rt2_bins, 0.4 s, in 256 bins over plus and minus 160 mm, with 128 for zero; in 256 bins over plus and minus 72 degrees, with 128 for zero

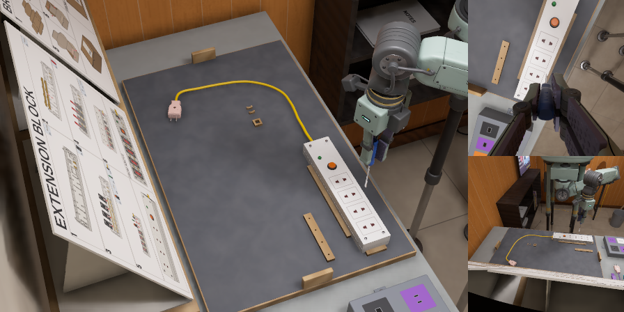R 523 159 189, 2 -2 -100, -90 -43 -1, 14. Base. Camera 972 861 1124, -17 -63 -76, -96 28 -2

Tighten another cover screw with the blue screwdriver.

0 130 90 130 128 128 208 244 128 128 128
